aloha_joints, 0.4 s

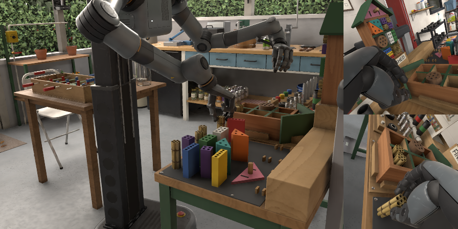R joints 27 71 -76 123 17 -29 43, 418 -138 83, 0 1 -100, 70 72 1, 23, tips 17 26 123, 25 65 124, 6 66 125, -13 40 65. L joints 18 33 0 89 93 -78 -44, 570 204 211, -7 -53 -85, -52 74 -42, 10, tips 17 -34 123, 25 -60 124, 6 -60 125, -14 -60 121. Torso joints 786. Base. Camera 702 -1224 441, -38 88 -29, 92 39 -3
[0.316, 0.575, -0.004, 1.549, 1.623, -1.366, -0.776, 0.10, 0.017, -0.034, 0.123, 0.025, -0.060, 0.124, 0.006, -0.060, 0.125, -0.014, -0.060, 0.121, 0.466, 1.246, -1.329, 2.152, 0.301, -0.507, 0.749, 0.24, 0.017, 0.026, 0.123, 0.025, 0.065, 0.124, 0.006, 0.066, 0.125, -0.013, 0.040, 0.065, 0.786, 0.000, 0.000, 0.000]

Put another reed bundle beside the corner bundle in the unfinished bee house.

[0.316, 0.575, -0.004, 1.550, 1.623, -1.366, -0.776, 0.10, 0.016, -0.034, 0.124, 0.024, -0.060, 0.125, 0.006, -0.060, 0.125, -0.014, -0.060, 0.121, 0.489, 1.284, -1.324, 2.203, 0.333, -0.525, 0.748, 0.08, 0.017, 0.029, 0.122, 0.025, 0.063, 0.124, 0.006, 0.064, 0.124, -0.013, 0.041, 0.062, 0.786, 0.000, 0.000, 0.000]
